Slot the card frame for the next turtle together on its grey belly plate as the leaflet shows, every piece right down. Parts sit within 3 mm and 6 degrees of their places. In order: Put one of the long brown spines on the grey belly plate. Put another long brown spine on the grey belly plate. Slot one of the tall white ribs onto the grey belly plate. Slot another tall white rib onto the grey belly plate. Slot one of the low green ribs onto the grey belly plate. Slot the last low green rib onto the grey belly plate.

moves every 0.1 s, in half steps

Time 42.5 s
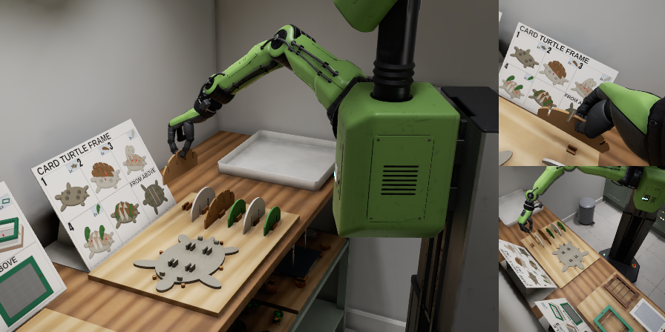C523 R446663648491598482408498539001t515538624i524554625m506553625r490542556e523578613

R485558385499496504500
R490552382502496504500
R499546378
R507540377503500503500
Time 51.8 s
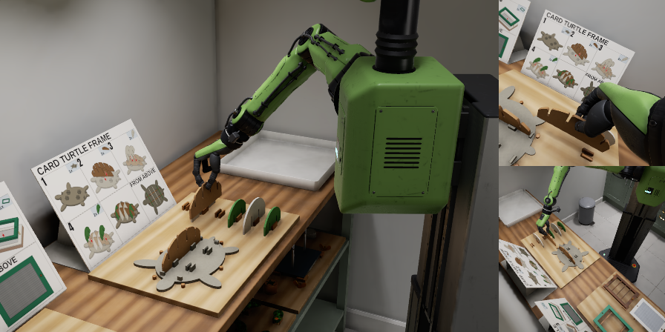C523 R465678630491598481408499538001t515539624i524555625m507554625r490542556e540578618

R450476389499496507500
R460472387499500507500
R469470385499500507500
R485474382502502504500
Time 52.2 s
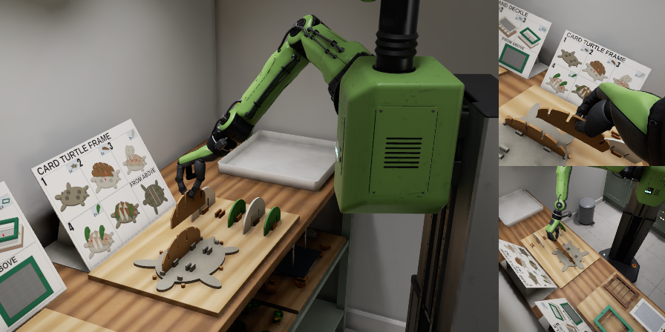C523 R457672607487597482408495538001t515539624i524555625m507554625r490542556e534573617

R502478386503502503500
R520488399506502500500
R534496416507504495500
R539504439505502494500
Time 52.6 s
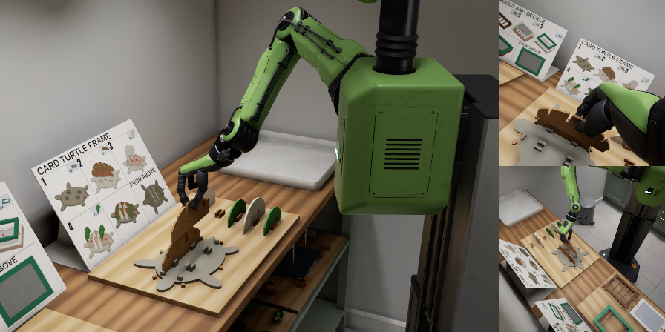C523 R462670587488598486408494540001t515539624i524555625m507554625r490542556e527568614

R534506460504502493500
R520504480
hold
hold
hold
